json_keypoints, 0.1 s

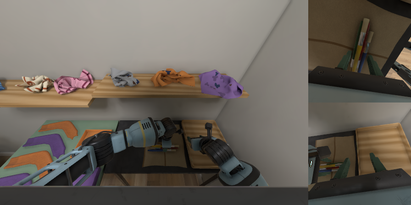R 407 -232 141, 67 0 -74, 8 -99 7, 60. L 412 -66 37, 0 1 -100, -100 0 0, 49. Base. Head 0 42. Camera 110 0 680, 74 0 -67, 0 -100 0
{"right": {"points": [326.6, -231.9, 229.9, 403.9, -192.0, 138.0, 410.0, -271.5, 143.4]}, "left": {"points": [411.8, -67.4, 157.1, 377.8, -66.3, 37.1, 446.5, -66.0, 37.2]}, "base": [0.0, 0.0, 0.000], "head": [0.001, 0.733]}

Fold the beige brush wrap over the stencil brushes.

{"right": {"points": [325.0, -229.8, 228.7, 397.2, -203.1, 132.7, 405.4, -256.4, 139.4]}, "left": {"points": [411.8, -67.6, 172.1, 377.8, -66.3, 52.1, 446.5, -66.1, 52.2]}, "base": [-0.1, 0.0, 0.000]}
